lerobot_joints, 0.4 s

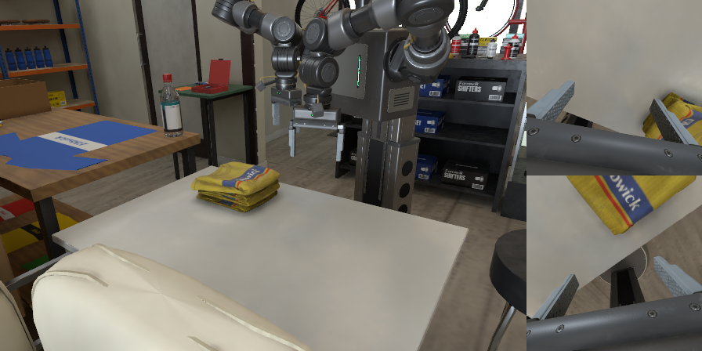R joints 116 2 -99 128 -67 16 39, 342 -28 249, 0 0 -100, -3 -100 0, 110. L joints 122 35 -119 127 -66 14 37, 433 240 242, 1 -1 -100, 62 -79 1, 110. Torso joints 722. Base. Camera 1035 978 560, -48 -80 -37, -85 52 -3
{"right_j1.pos": 116.4, "right_j2.pos": 1.9, "right_j3.pos": -99.1, "right_j4.pos": 128.4, "right_j5.pos": -67.2, "right_j6.pos": 15.7, "right_j7.pos": 39.0, "right_grip.pos": 100, "left_j1.pos": 121.8, "left_j2.pos": 34.9, "left_j3.pos": -119.1, "left_j4.pos": 127.4, "left_j5.pos": -66.2, "left_j6.pos": 14.2, "left_j7.pos": 37.2, "left_grip.pos": 100, "t1.pos": 721.6, "forward.pos": 0.0, "left.pos": 0.0, "turn_left.pos": 0.0}

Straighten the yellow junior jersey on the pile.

{"right_j1.pos": 116.5, "right_j2.pos": 2.0, "right_j3.pos": -98.9, "right_j4.pos": 128.5, "right_j5.pos": -67.2, "right_j6.pos": 15.6, "right_j7.pos": 39.4, "right_grip.pos": 100, "left_j1.pos": 122.1, "left_j2.pos": 35.0, "left_j3.pos": -119.2, "left_j4.pos": 127.5, "left_j5.pos": -66.7, "left_j6.pos": 14.7, "left_j7.pos": 37.2, "left_grip.pos": 100, "t1.pos": 721.6, "forward.pos": 0.0, "left.pos": 0.0, "turn_left.pos": 0.0}
